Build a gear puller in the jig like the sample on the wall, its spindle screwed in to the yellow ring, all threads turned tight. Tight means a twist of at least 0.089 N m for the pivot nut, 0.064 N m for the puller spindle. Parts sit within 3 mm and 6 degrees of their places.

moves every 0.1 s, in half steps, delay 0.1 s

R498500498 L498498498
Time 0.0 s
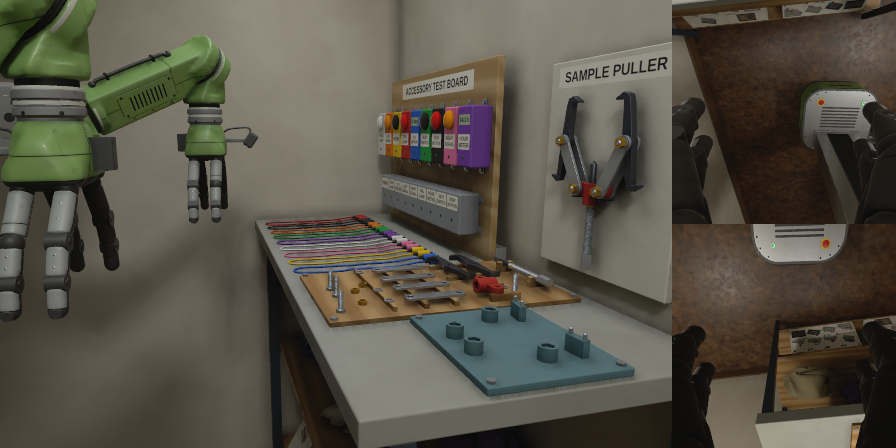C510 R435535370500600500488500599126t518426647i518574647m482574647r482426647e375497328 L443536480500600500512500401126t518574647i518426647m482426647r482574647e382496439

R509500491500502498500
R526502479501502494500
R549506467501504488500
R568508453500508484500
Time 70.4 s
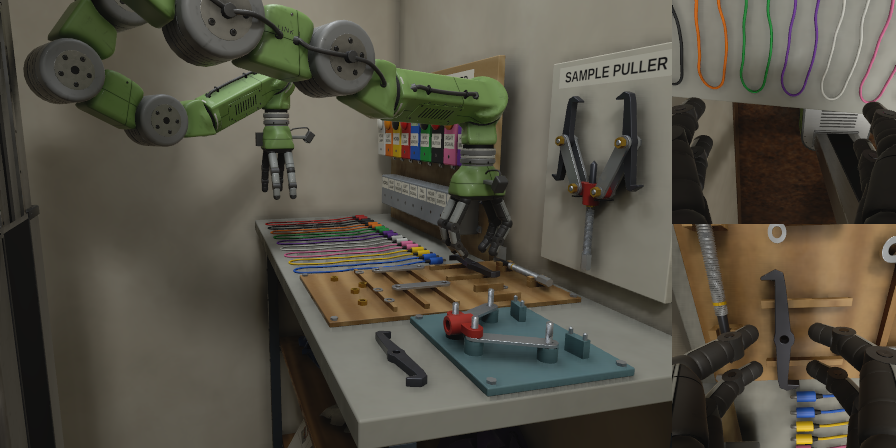C510 R563554475500600500403500477040t518472646i518528646m482528646r482472647e498477435 L467536551500600500530500405126t518574647i518426647m482426647r482574647e414496499

hold
R500504498t500504500i500495500m500496500r500505500
R500508498
R498512496502502500500t500504500m500496500r500505500
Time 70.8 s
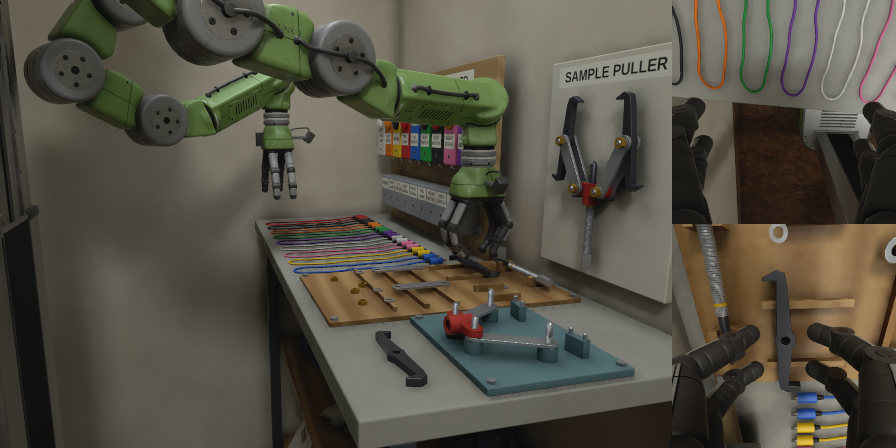C510 R563555475500600500403500477034t518475646i518525646m482525646r482475647e498477435 L467536551500600500530500405126t518574647i518426647m482426647r482574647e414496499

R498514496t500501500i500499500m500499500r500501500
R496516496t500503500i500494499m500495499r500506499
R498514496t500501500i500498500m500499500r500501500
R496514498t500502499i500497499m500497499r500504499
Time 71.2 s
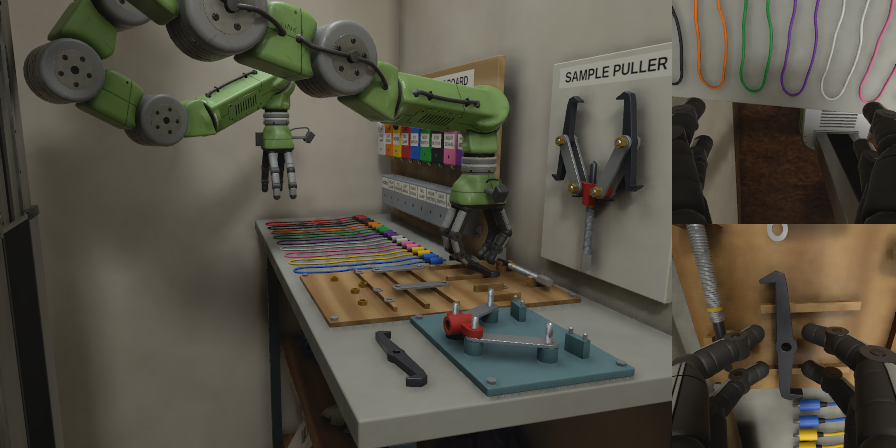C510 R563558475500600500403500478027t518478646i518521646m482522646r482480646e499477435 L467536551500600500530500405126t518574647i518426647m482426647r482574647e414496499

R498508498t500507498i500490497m500490497r500511497
R498502498t500501500i500499500m500499500r500502500
Rt500504500i500494499m500494499r500506499
Rt500497502i500506502m500505502r500493502
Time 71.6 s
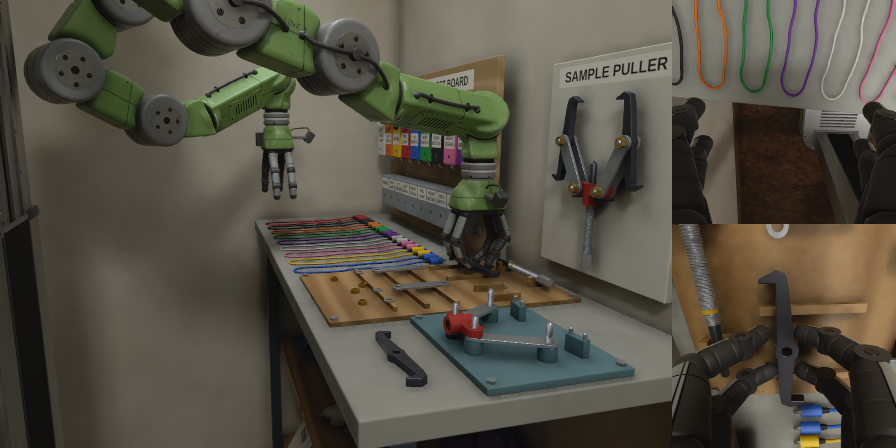C510 R563560475500600500403500478019t518481645i518516645m482517645r482485645e500477436 L467536551500600500530500405126t518574647i518426647m482426647r482574647e414496499

Rm500504502
hold
hold
R496498496
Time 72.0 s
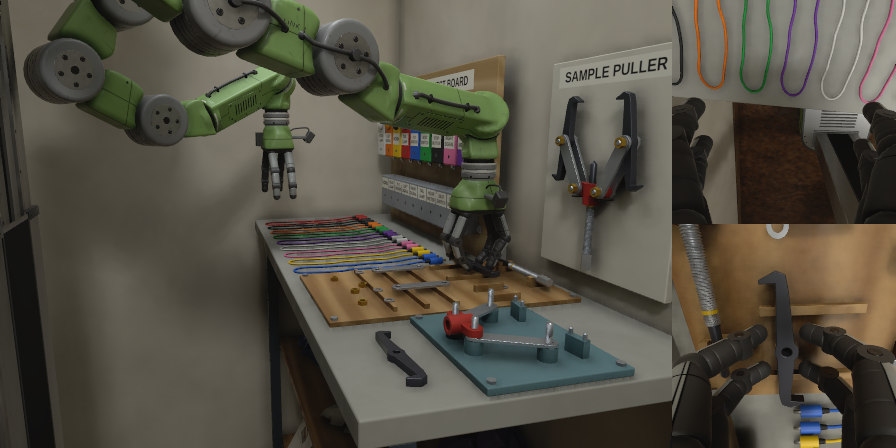C510 R563560475500600500403500478026t518479647i518521646m482521647r482479647e500477436 L467536551500600500530500405126t518574647i518426647m482426647r482574647e414496499

R495496494
hold
hold
R496498496
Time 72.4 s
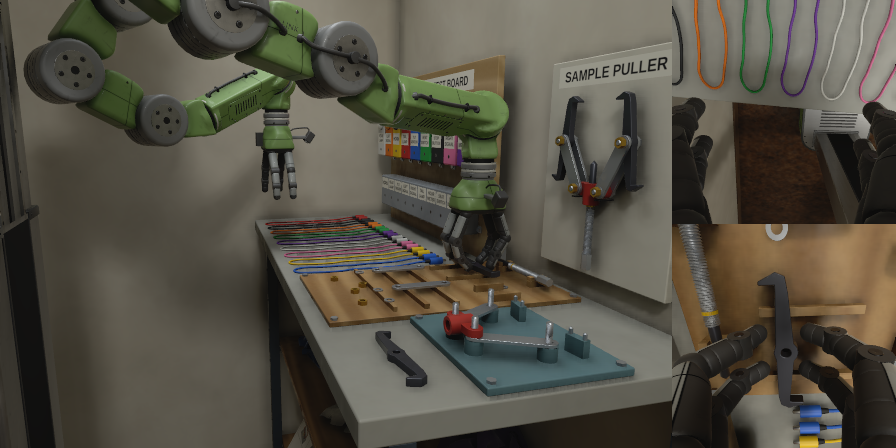C510 R563560475500600500403500478027t518479647i518522646m482521647r482479647e499477435 L467536551500600500530500405126t518574647i518426647m482426647r482574647e414496499

hold
Rt500506500i500495500m500495500r500505500
hold
Rt500506500i500495500m500495500r500505500
Rt500506500i500495500m500495500r500505500
Rt500506500i500495500m500495500r500505500
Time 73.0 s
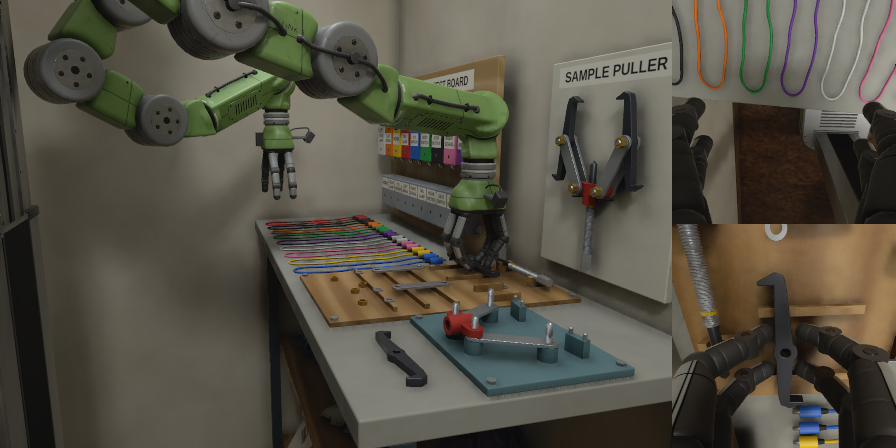C510 R563560475500600500403500478015t518485647i518517646m482516647r482484647e499478435 L467536551500600500530500405126t518574647i518426647m482426647r482574647e414496499

Rt500500499i500495500m500495500r500505500
Rt500504498i500496498m500495498r500504498
Rt500510495i500488494m500487494r500512494
Rt500517493i500481491m500480490r500521490
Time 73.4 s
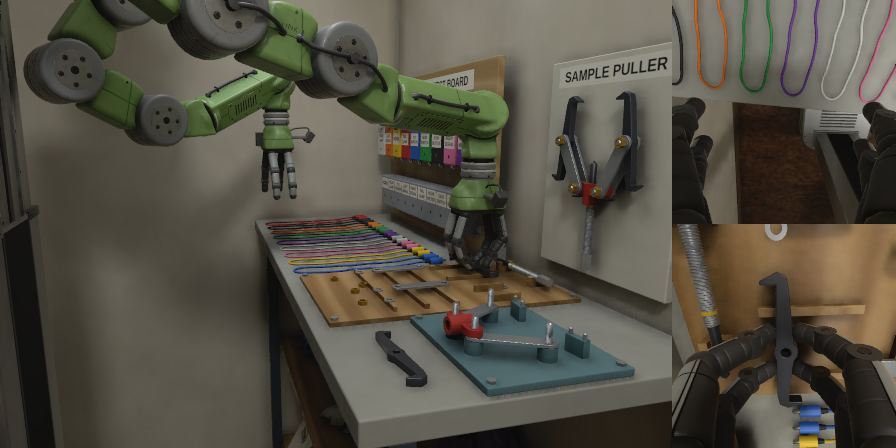C510 R563560475500600500403500478011t518487647i518514647m482514647r482486647e499478435 L467536551500600500530500405126t518574647i518426647m482426647r482574647e414496499

Rt500517493i500478490m500477489r500523489
R498480496t500516493i500478490m500478489
R498452496
R497434474500510498500
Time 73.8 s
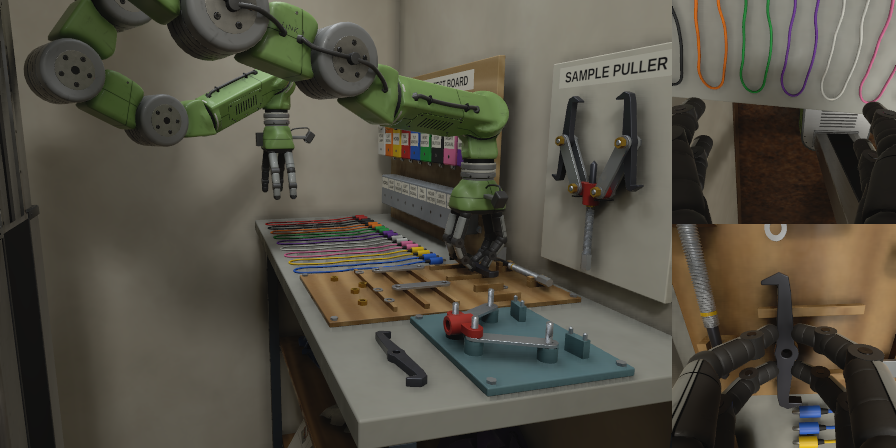C510 R563557475500600500403500478008t518489646i518514646m482513646r482488646e498478435 L467536551500600500530500405126t518574647i518426647m482426647r482574647e414496499

R494436434500528500500
R490456395500546502500
R493478370500556502500
R494494358498562502500
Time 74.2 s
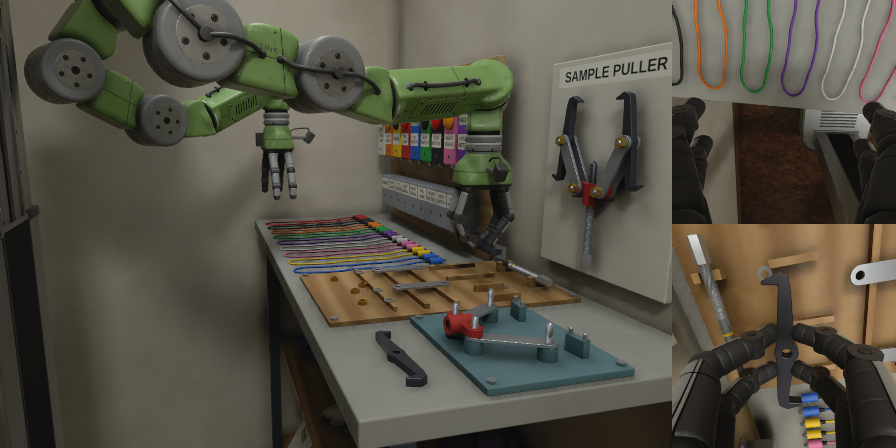C510 R562546461501600501400501500008t518489646i518514646m482513646r482488646e492487423 L467536551500600500530500405126t518574647i518426647m482426647r482574647e414496499

R494500356498564502500
R492500356498564500500
R492502356498564500500
R492500356498566502500e484512439 Le502502502
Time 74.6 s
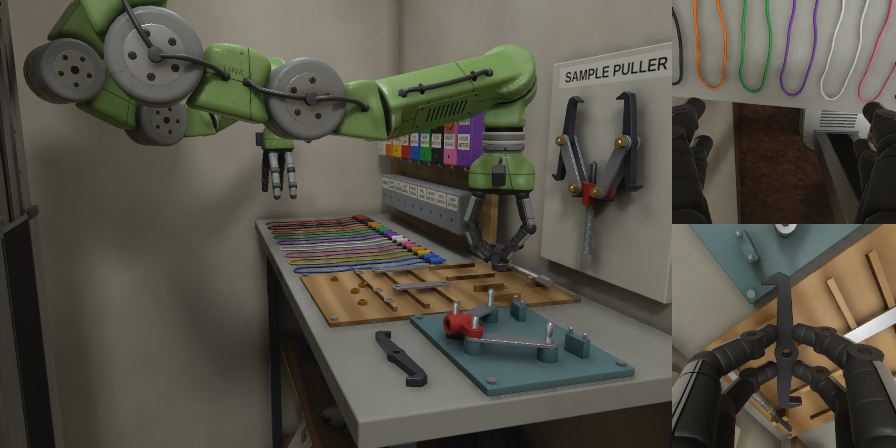C510 R561546432501600500410501543008t518489646i518514646m482513646r482488646e486494409 L467536551500600500530500405126t518574647i518426647m482426647r482574647e414496499

R492500356498566502500
R494500358498564502500
R494502358498564502500
R493502372498558500500
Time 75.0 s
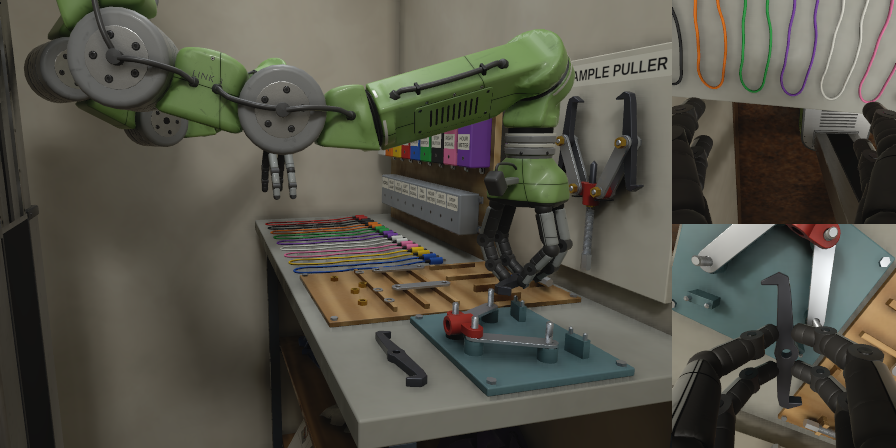C510 R560547403500600500438500579008t518489646i518514646m482513646r482488646e484496397 L467536551500600500530500405126t518574647i518426647m482426647r482574647e414496499

R494508396498546500500
R495508432498530500500
R497502470
R497500494
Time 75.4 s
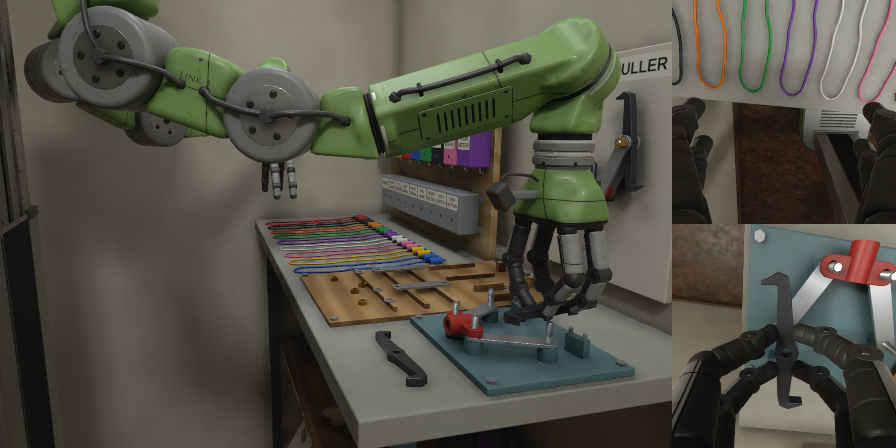C510 R560548384499600500464500593008t518489646i518514646m482513646r482488646e484497391 L467535550500600500530500405126t518574647i518426647m482426647r482574647e414496499

hold
hold
hold
hold
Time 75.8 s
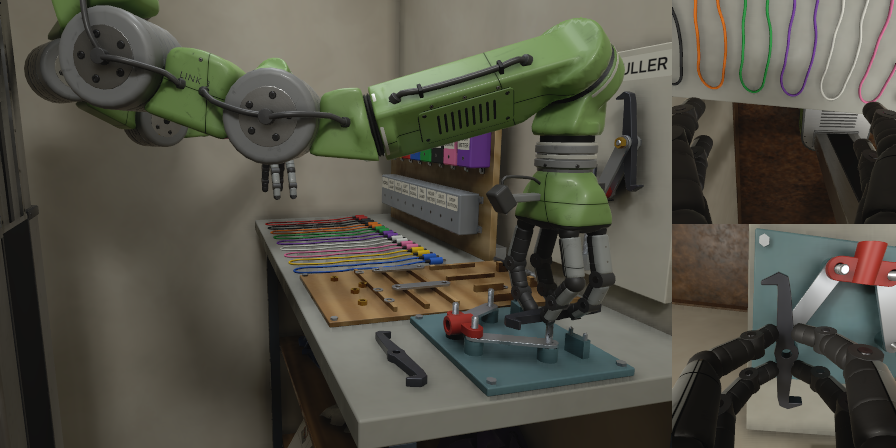C510 R560549384499600499464500593008t518489646i518514646m482513646r482488646e484497391 L467536551500600500530500405126t518574647i518426647m482426647r482574647e414496499

R498498502
hold
hold
hold
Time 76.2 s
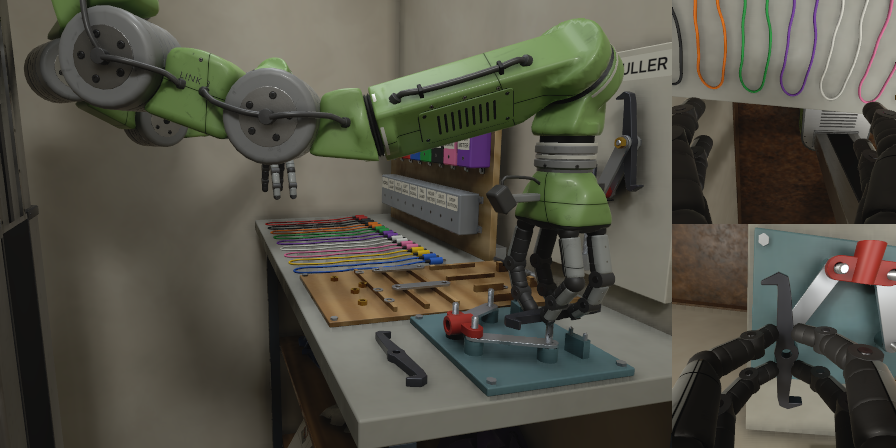C510 R560549384499600499464500593008t518489646i518514646m482513646r482488646e484497391 L467536551500600500530500405126t518574647i518426647m482426647r482574647e414496499

R496502500498498498500
R496506500496494496500
R496508500496494496500
R498506500
R498506500
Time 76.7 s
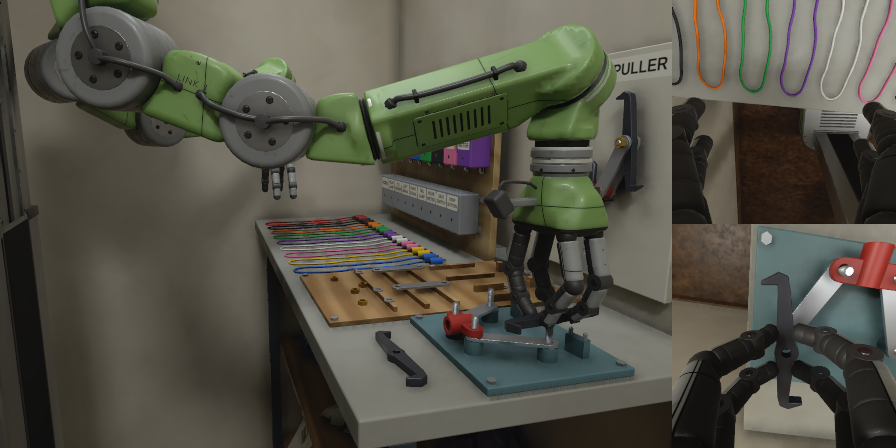C510 R559550384501600497461503592008t518489646i518514646m482513646r482488646e482499392 L467536551500600500530500405126t518574647i518426647m482426647r482574647e414496499

R498506500
hold
hold
hold
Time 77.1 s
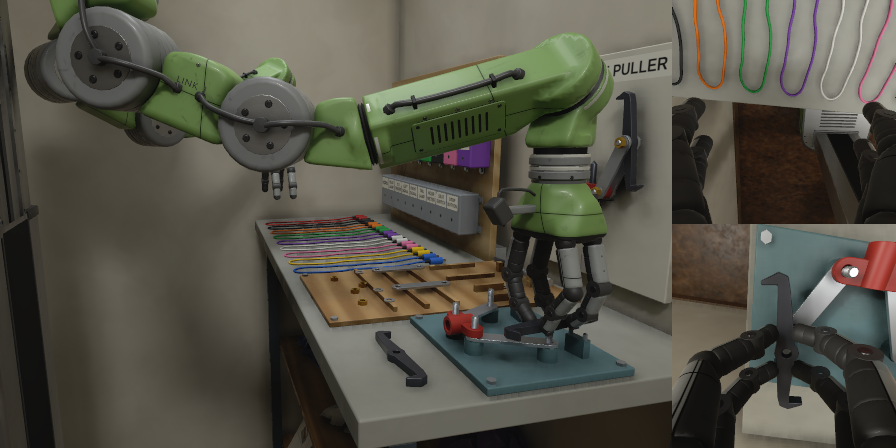C510 R559552384501600497461503592008t518489646i518514646m482513646r482488646e482499392 L467536551500600500530500405126t518574647i518426647m482426647r482574647e414496499

R498504500
R498512500
R498518500
R498516500
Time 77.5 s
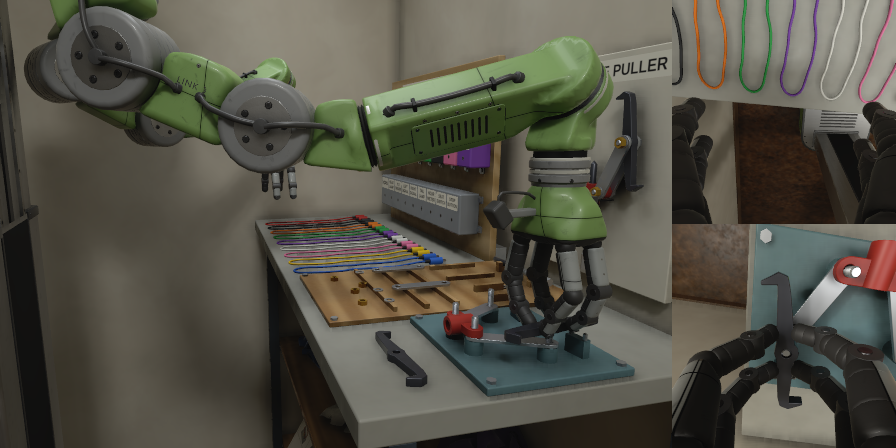C510 R559554384501600497461503592008t518489646i518514646m482513646r482488646e482500392 L467536551500600500530500405126t518574647i518426647m482426647r482574647e414496499

R498510500
hold
hold
hold
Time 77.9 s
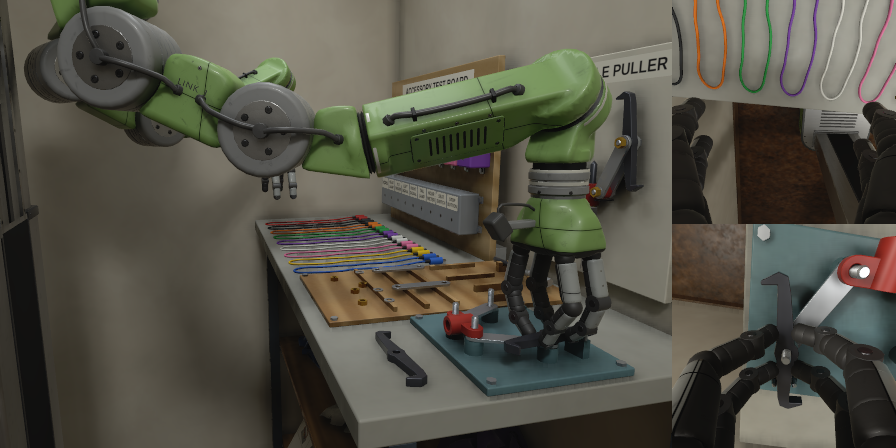C510 R559556384501600497461503592008t518489646i518514646m482513646r482488646e482501392 L467536551500600500530500405126t518574647i518426647m482426647r482574647e414496499

R498500500t500509497i500487495m500487495r500512495
Rt500501500i500499500m500499500r500501500
Rt500499500i500501500m500501500r500499500
Rt500499499i500502500m500501500r500499500
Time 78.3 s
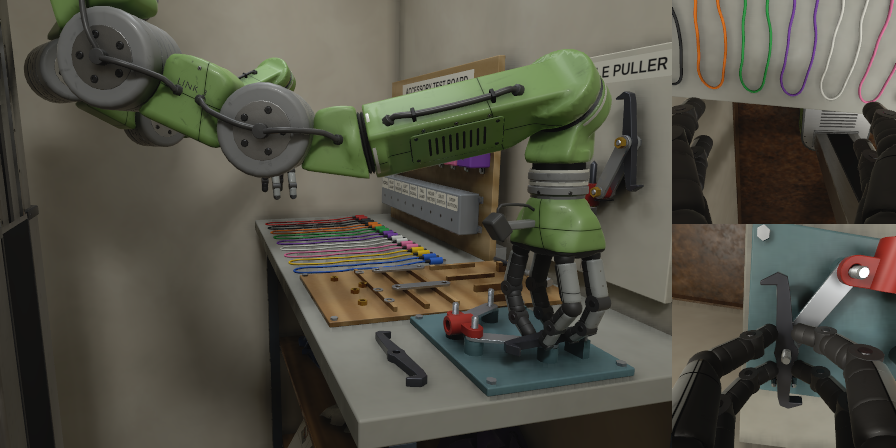C510 R559556384501600497461503592010t518488647i518514646m482514647r482486647e482501392 L467536551500600500530500405126t518574647i518426647m482426647r482574647e414496499

Rt500499499i500502500m500502499r500499499
R496494500500502500500t500498499i500503500r500498499
R490468501500508500500t500492500i500509501m500507500r500493500
R480444502502522498500m500506500
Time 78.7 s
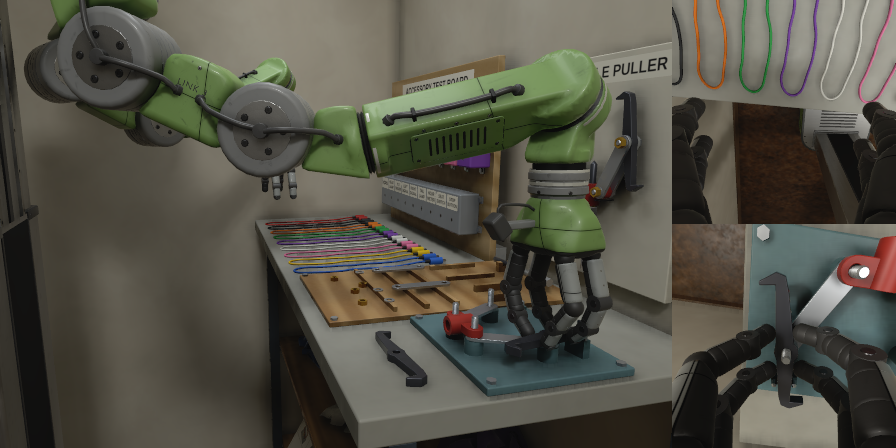C510 R559555384501600497462503592016t518485646i518517646m482516646r482484646e481500392 L467536551500600500530500405126t518574647i518426647m482426647r482574647e414496499

R452450507502554498500i500503500
R423472512502586500500
R405488515502604500500i500499500
R403494516504608500500
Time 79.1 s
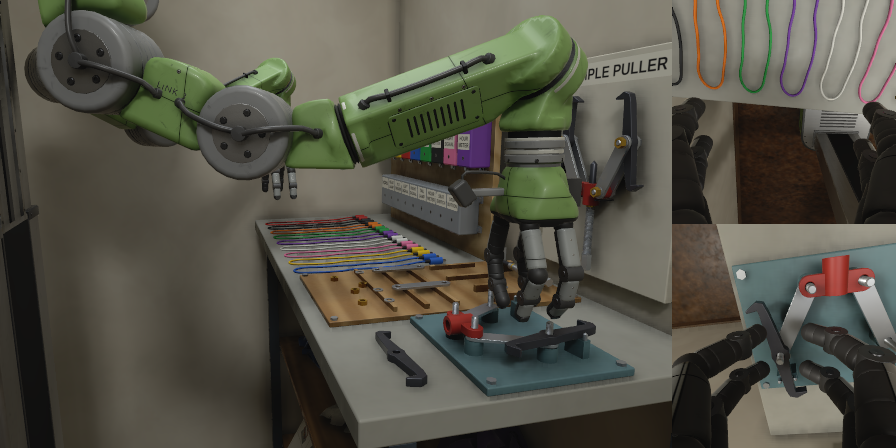C510 R548547386502600498505502600027t518478647i518522646m482522646r482478646e470504393 L467536551500600500530500405126t518574647i518426647m482426647r482574647e414496499

R403498516504610502500
R405500513502610502500
R405510513502610502500
R411524513502602502500
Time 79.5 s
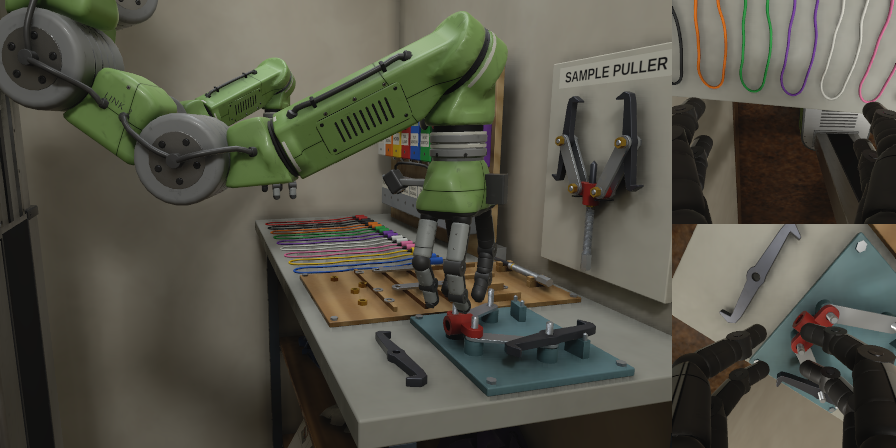C510 R529546389502600499573500568027t518478647i518522647m482522646r482478647e453511394 L467536551500600500530500405126t518574647i518426647m482426647r482574647e414496499

R437550508502572504500
R466566503502538502500
R488548501502514502500
hold
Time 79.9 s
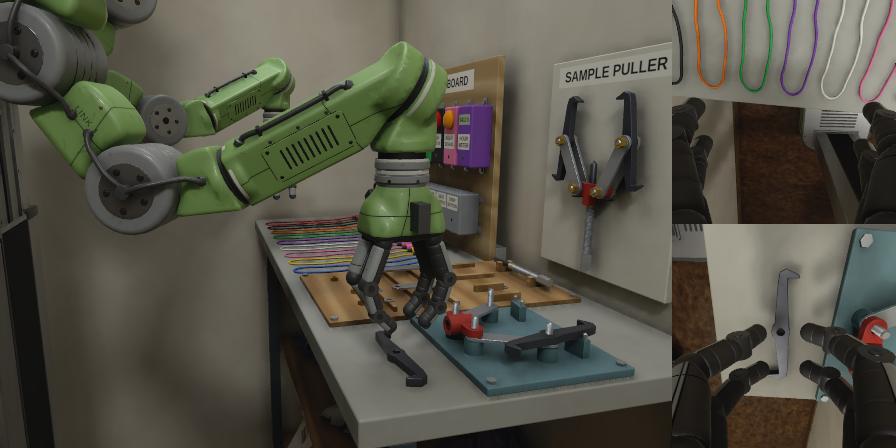C510 R518556391500600500595500531027t518478647i518522647m482522646r482478647e445519395 L467536551500600500530500405126t518574647i518426647m482426647r482574647e414496499

R500500500500500500500
hold
hold
R496512498
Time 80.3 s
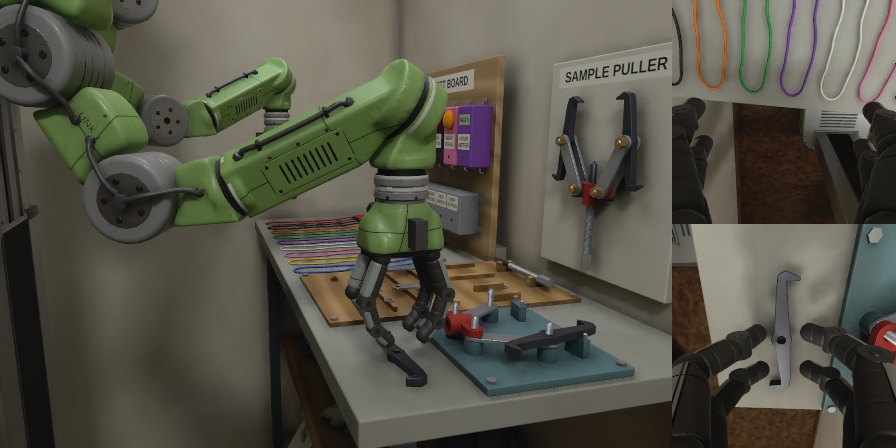C510 R518557391500600500595500530027t518478647i518522647m482522646r482478647e445519395 L467536551500600500530500405126t518574647i518426647m482426647r482574647e414496499

R496522498
R498526498
R500522498500498500500
R498516498
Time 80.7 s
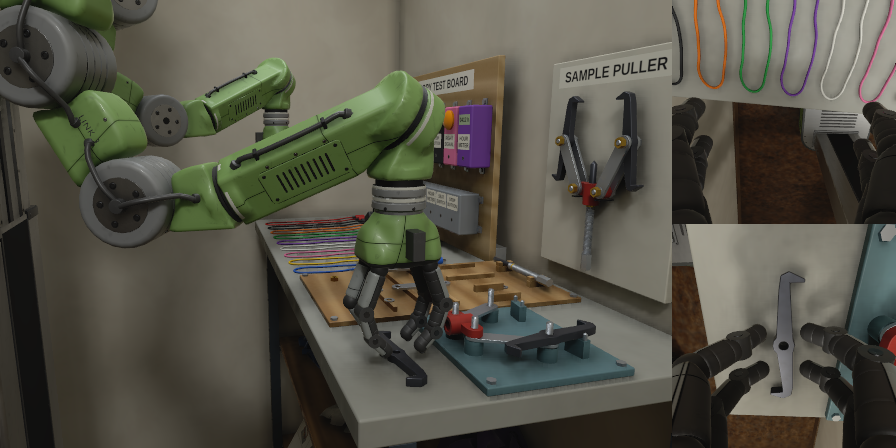C510 R518561391500600500595500530027t518478647i518522647m482522646r482478647e444520395 L467536551500600500530500405126t518574647i518426647m482426647r482574647e414496499

R496510500
hold
hold
hold
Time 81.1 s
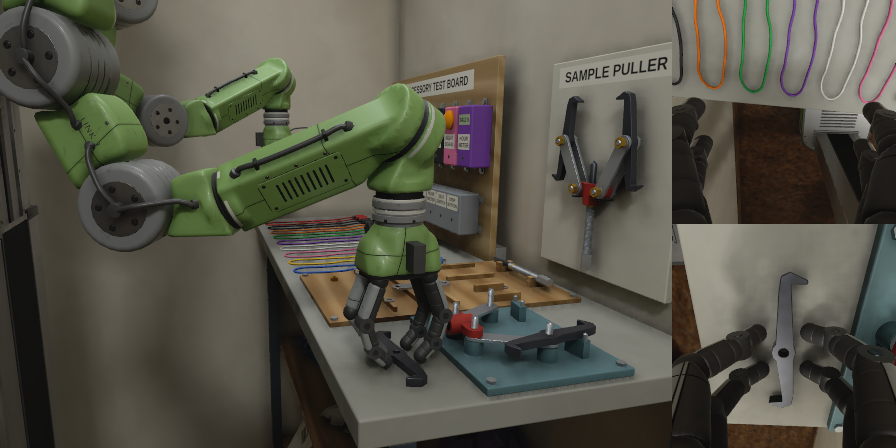C510 R517563391500600500595500531027t518478647i518522647m482522646r482478647e443521395 L467536551500600500530500405126t518574647i518426647m482426647r482574647e414496499

Rt500505500i500495500m500496500r500505500
hold
Rt500505500i500495500m500496500r500505500
Rt500505500i500495500m500496500r500505500
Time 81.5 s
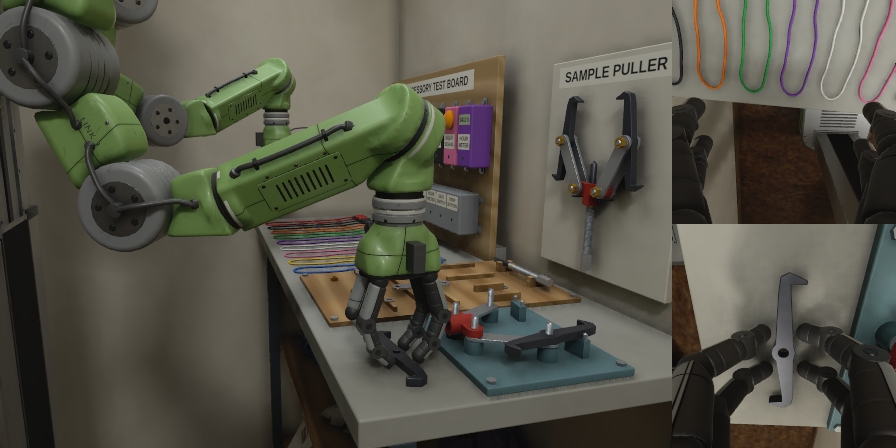C510 R517563391500600500595500531018t518483647i518517647m482518646r482483647e443521395 L467536551500600500530500405126t518574647i518426647m482426647r482574647e414496499

Rt500505500i500495500m500496500r500505500
Rt500505500i500495500m500496500r500505500
Rt500501500i500500499m500496501r500505500
Rt500503499i500494498m500496499r500505499
Rt500509496i500485494m500487495r500513494
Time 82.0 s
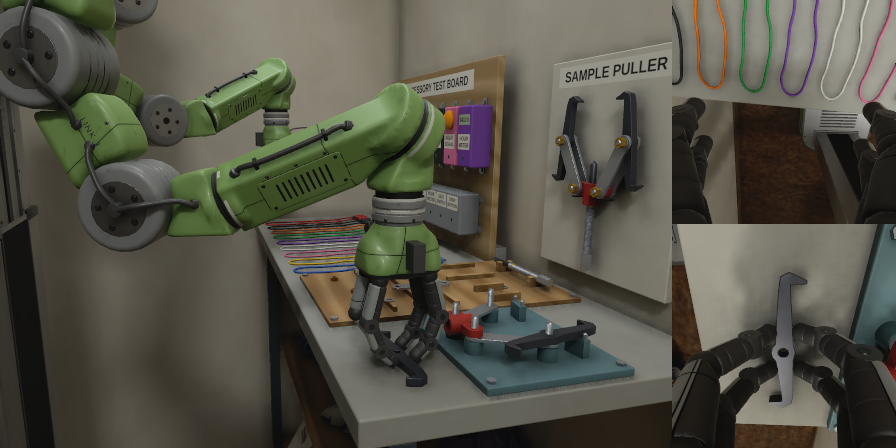C510 R517563391500600500595500531011t518487647i518514647m482515647r482487647e443521395 L467536551500600500530500405126t518574647i518426647m482426647r482574647e414496499

Rt500515493i500477490m500479490r500520490
R500484498t500516492i500477489m500478489r500522488
R500458498
R504432502500496500500r500521489
R511416509500486500500
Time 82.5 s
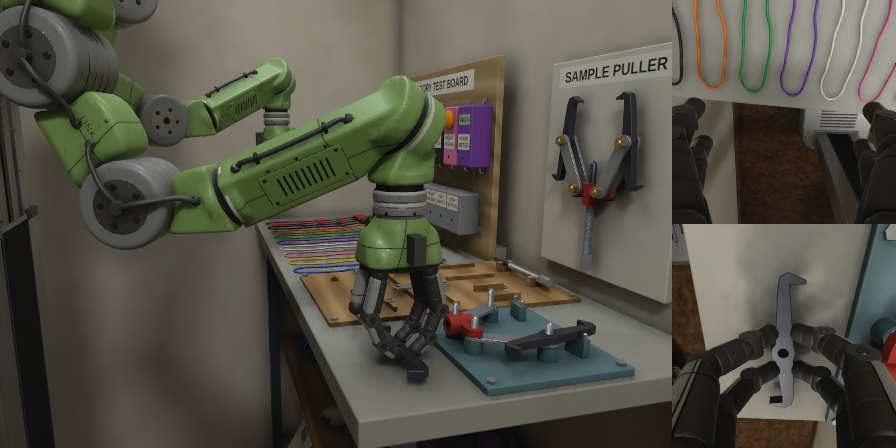C510 R518558391500600500595500531008t518488646i518513646m482514646r482488646e445518395 L467536551500600500530500405126t518574647i518426647m482426647r482574647e414496499

R530424523500462500500
R558450542500432500500
R580476556500408500500
R591488563500398500500
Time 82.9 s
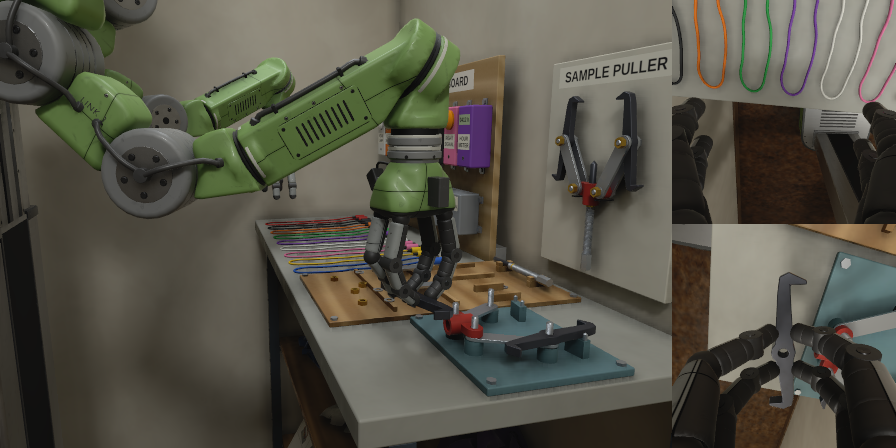C510 R526545397500600500579500561008t518488646i518513646m482514646r482488646e457509396 L467536551500600500530500405126t518574647i518426647m482426647r482574647e414496499

R591494563502396500500
R589496566502396498500
R578502557502408498500
R558516542502428498500
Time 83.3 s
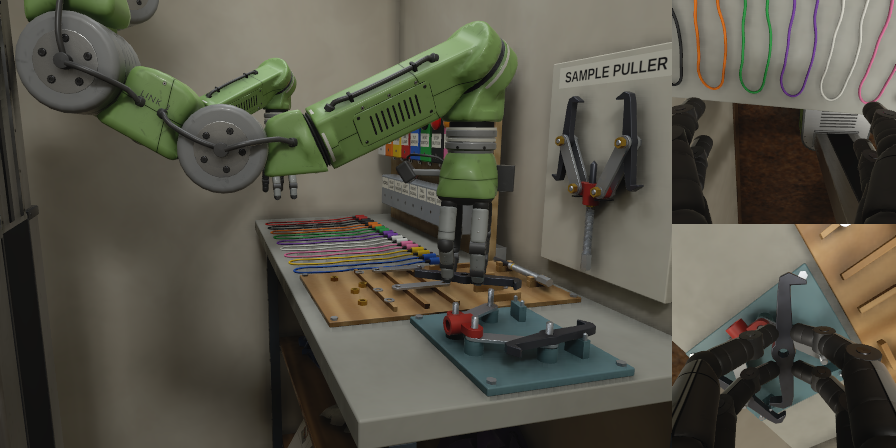C510 R545545410499600500518500598008t518488646i518513646m482514646r482488646e474504401 L467536551500600500530500405126t518574647i518426647m482426647r482574647e414496499

R535522527502456498500
R515514511502480496500
hold
R498498498
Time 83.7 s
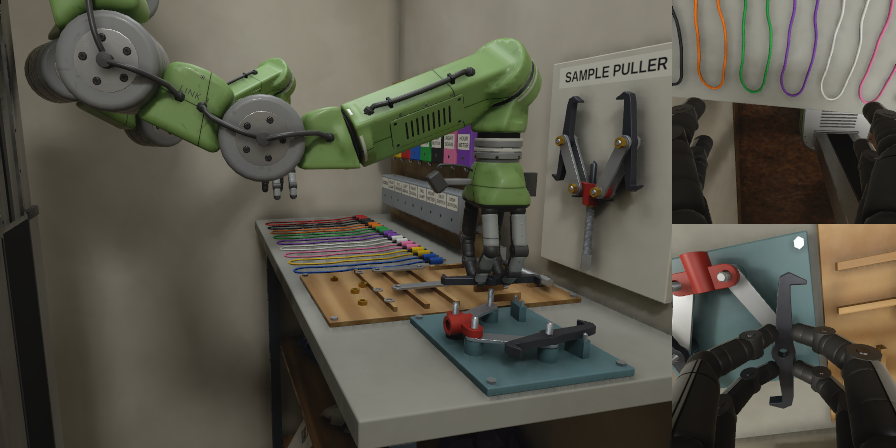C510 R552548415500600500490500600008t518488646i518513646m482514646r482488646e477503402 L467536551500600500530500405126t518574647i518426647m482426647r482574647e414496499

hold
R498500498502500500500
R500506498506500501500
R500508498506500503500
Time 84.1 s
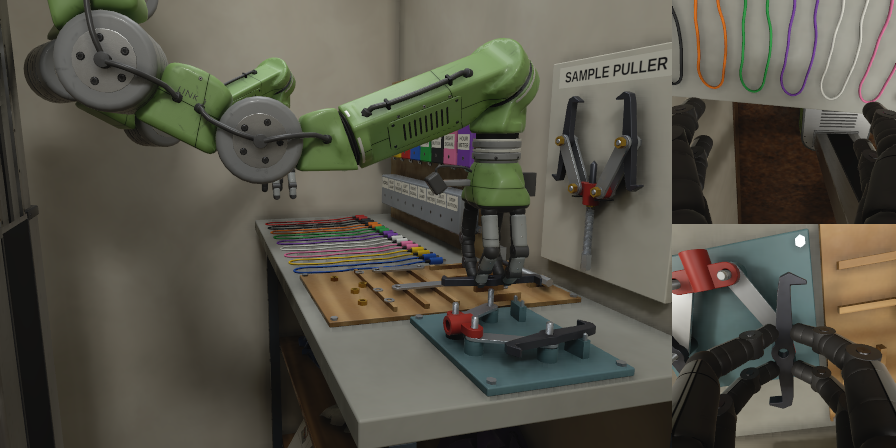C510 R552549415500600501490499600008t518488646i518513646m482514646r482488646e477504402 L467536551500600500530500405126t518574647i518426647m482426647r482574647e414496499

R500506498
R498506498
R498506498
R498504500
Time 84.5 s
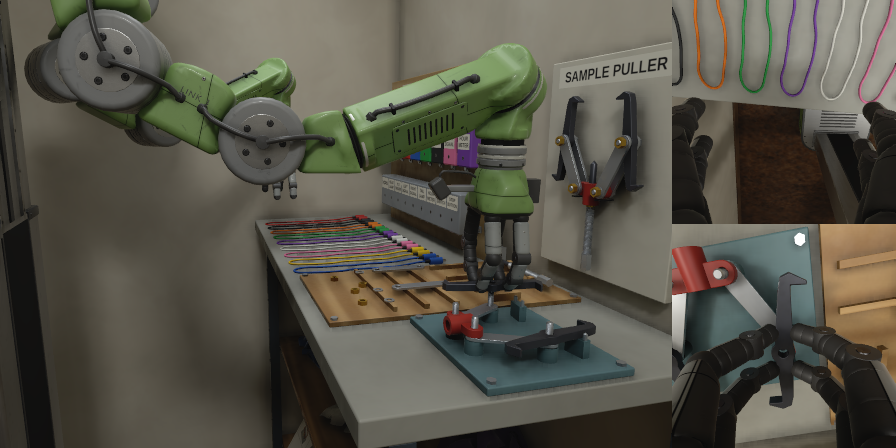C510 R552551415498600503491496599008t518488646i518513646m482514646r482488646e478504402 L467536551500600500530500405126t518574647i518426647m482426647r482574647e414496499

R498502500
hold
hold
hold
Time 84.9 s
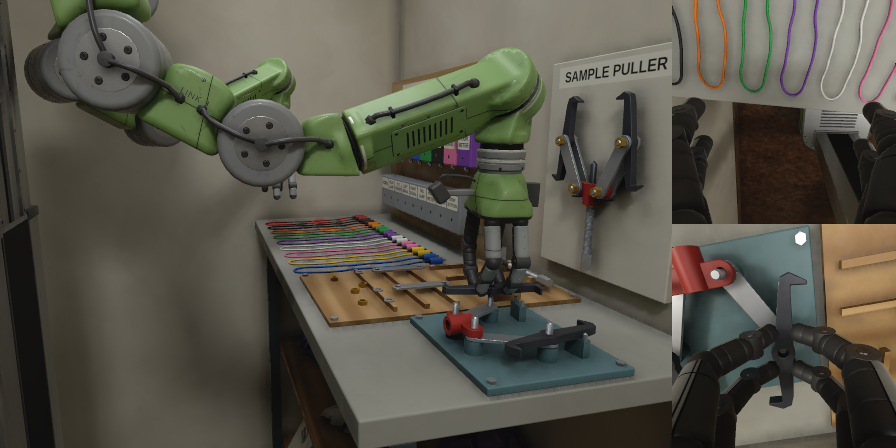C510 R552551415499600503491497599008t518488646i518513646m482514646r482488646e478504402 L467536551500600500530500405126t518574647i518426647m482426647r482574647e414496499

R498504498
R498512498
R498516500
R498516500
hold
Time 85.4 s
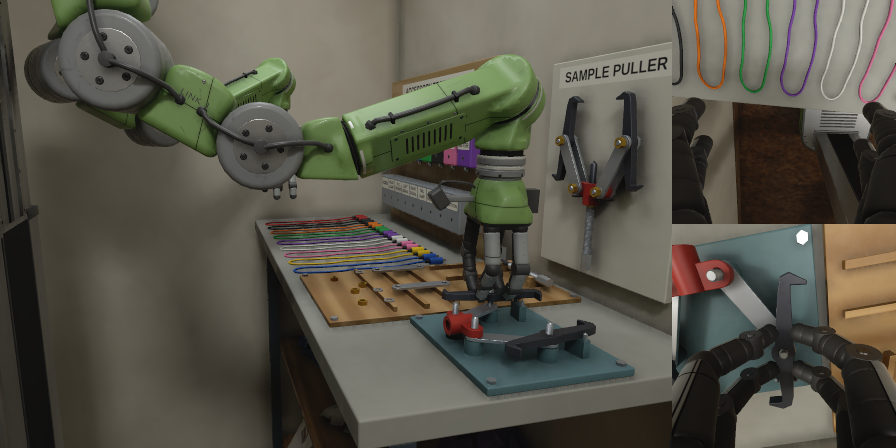C510 R552554415498600503491497599008t518488646i518513646m482514646r482488646e477506402 L467536551500600500530500405126t518574647i518426647m482426647r482574647e414496499

hold
hold
R498498498
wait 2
R498500500t500508497i500488495m500488495r500511495
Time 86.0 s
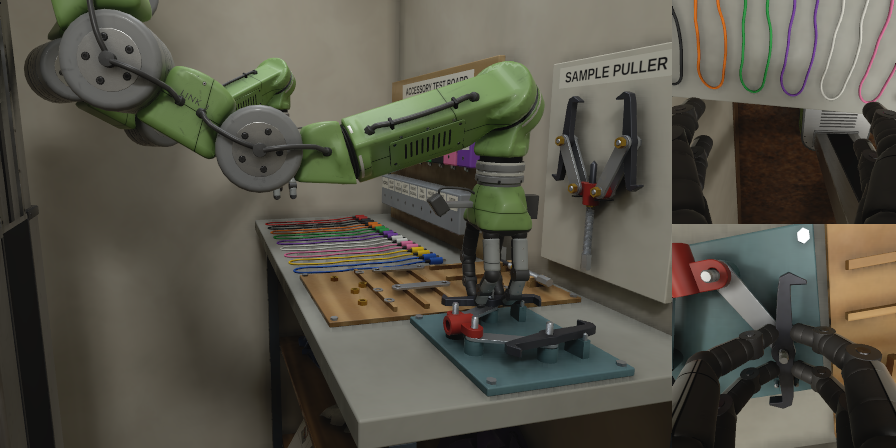C510 R552555415499600503491497599008t518488646i518513646m482514646r482488646e477506402 L467536551500600500530500405126t518574647i518426647m482426647r482574647e414496499

Rt500501500i500499500m500499500r500501500
Rt500499500i500501500m500501500r500499500
Rt500499500i500501500m500501500r500499500
Rt500498499i500501499m500502499r500498499
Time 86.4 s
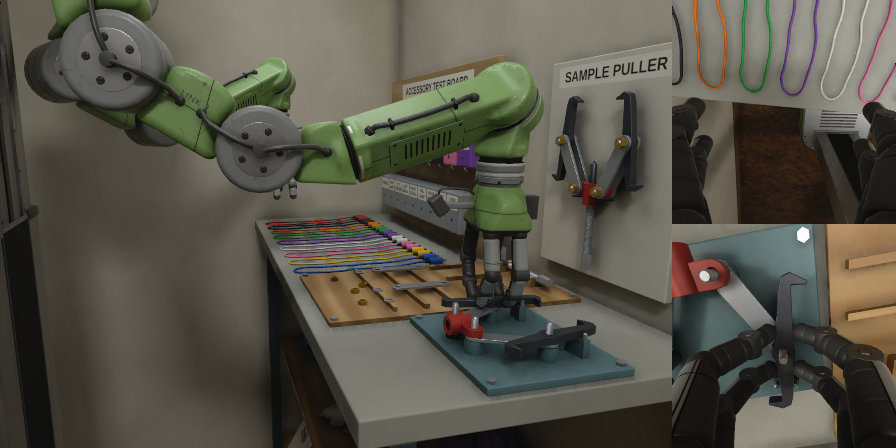C510 R552555415499600503491497599013t518486647i518515647m482516647r482486647e477506402 L467536551500600500530500405126t518574647i518426647m482426647r482574647e414496499

R498494500t500497499i500502499m500502499
R495470507t500492500i500508500m500508500r500492500
R490450521500498500500i500507500m500506500
R476464561498492498500t500495501m500504501r500494501
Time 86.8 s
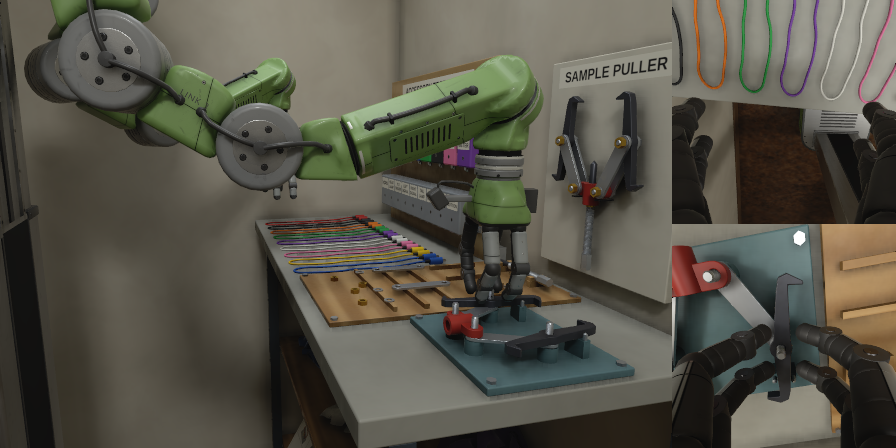C510 R551550417499600503490496599025t518479646i518521646m482522646r482480646e477504402 L467536551500600500530500405126t518574647i518426647m482426647r482574647e414496499

R462496600498488498500t500498500i500502500
R454516623496486498500
R454524623496486498500r500499500
R462526602498488498500
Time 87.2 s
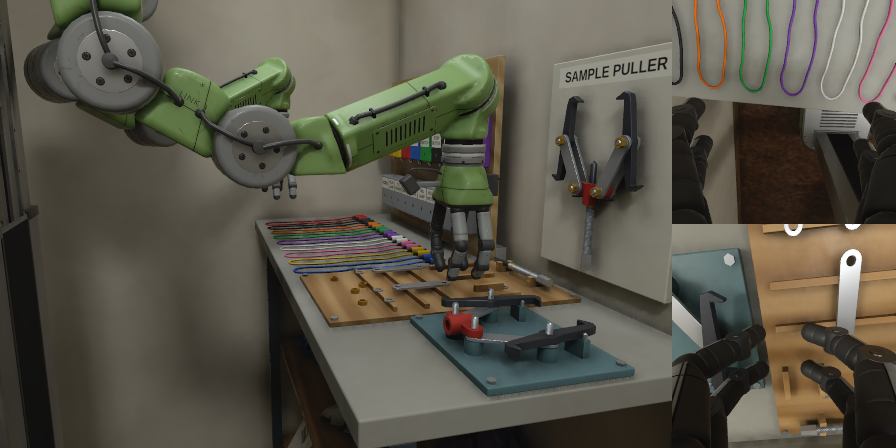C510 R543552439500600500481500598029t518478646i518523646m482523647r482478647e473506411 L467536551500600500530500405126t518574647i518426647m482426647r482574647e414496499

R471524573500490500500
R484514538
R493506511
R498500498
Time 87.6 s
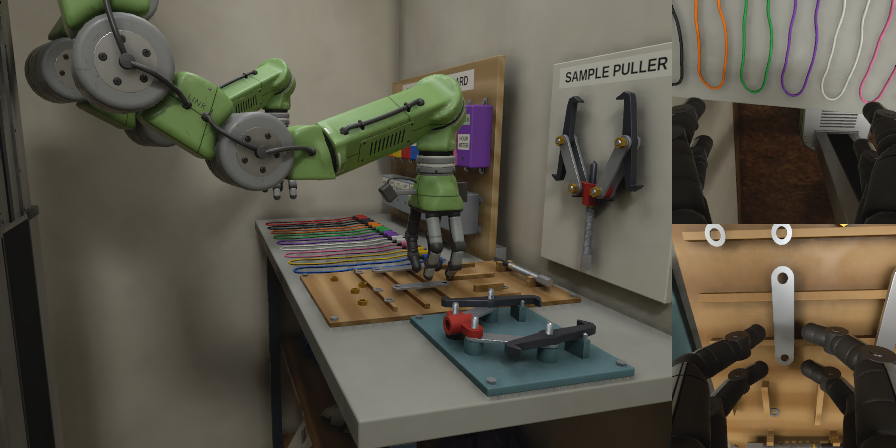C510 R539555450500600500476501597029t518477646i518523646m482523647r482477647e472507415 L467536551500600500530500405126t518574647i518426647m482426647r482574647e414496499

hold
hold
hold
hold
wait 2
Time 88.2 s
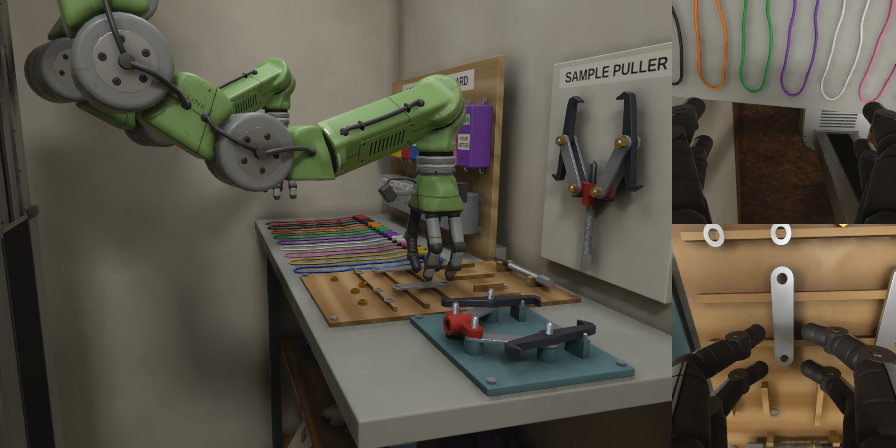C510 R539555450500600500477500597029t518477646i518523646m482523647r482477647e472507415 L467536551500600500530500405126t518574647i518426647m482426647r482574647e414496499

R500510498
R500522498
R500526498
R500520500
R498514500
